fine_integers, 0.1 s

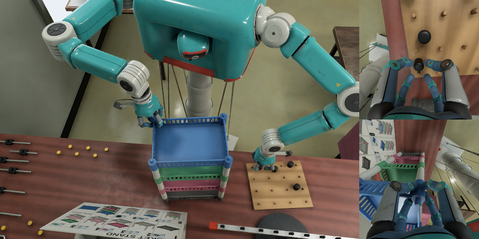R 400 3 386, 1 16 -99, -95 32 4, 18, tips 0 -15 121, 15 0 121, 0 16 122, -16 0 122. L 246 389 52, 1 0 -100, 37 93 0, 35, tips 0 24 123, 24 0 123, 0 -24 123, -23 0 123. Base. Camera 788 326 1168, -46 -27 -85, -42 91 -6
40050,322,38556,-17733,24672,1895,1787,0,-1530,12133,1519,0,12122,0,1596,12229,-1638,0,12227,24563,38885,5175,5922,30801,54,3477,0,2431,12283,2389,0,12332,0,-2385,12324,-2333,0,12302,0,0,0

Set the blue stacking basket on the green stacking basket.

40070,246,38505,-17706,24641,1966,2054,0,-1730,12133,1719,0,12122,0,1796,12229,-1838,0,12227,24622,38890,3953,5930,30805,54,3470,0,2388,12288,2376,0,12326,0,-2382,12281,-2365,0,12312,-3,2,0
